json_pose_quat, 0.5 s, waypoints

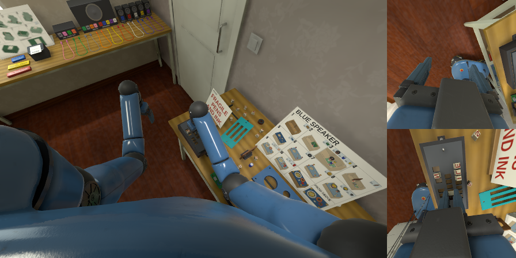R 508 63 876, 16 2 -99, 69 -72 10, 13. L 521 368 886, 0 0 -100, 0 -100 0, 94. Base. Camera 97 13 1586, 50 9 -86, 17 -98 0
{"right": {"position": [0.508, 0.063, 0.876], "rotation": [0.019, 0.923, 0.375, 0.080], "gripper": 0.013}, "left": {"position": [0.521, 0.368, 0.886], "rotation": [0.000, -1.000, 0.000, 0.000], "gripper": 0.094}, "base": [0.000, 0.000, 0.000]}

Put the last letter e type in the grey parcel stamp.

{"right": {"position": [0.512, 0.068, 0.862], "rotation": [0.021, 0.930, 0.358, 0.084], "gripper": 0.011}}
